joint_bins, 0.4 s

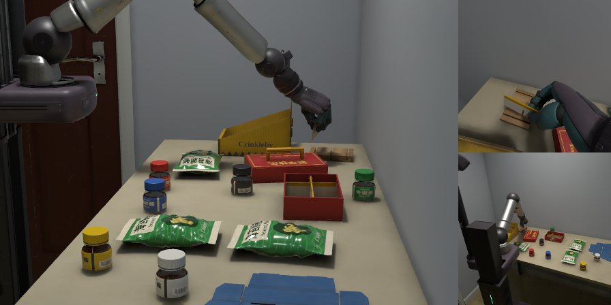R joints -3 59 8 75 20 3 9, 745 146 99, 11 42 -90, 97 -26 0, 0, tips 15 39 124, 23 54 125, 6 52 126, -9 40 60, -21 39 54. Torso joints 725. Base. Camera 472 -1602 458, 2 97 -24, 100 -2 0

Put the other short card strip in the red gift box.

115 108 83 160 155 115 158 0 128 128 128 128 128 128 128 128 128 127 129 126 127 130 125 128 128 128 128
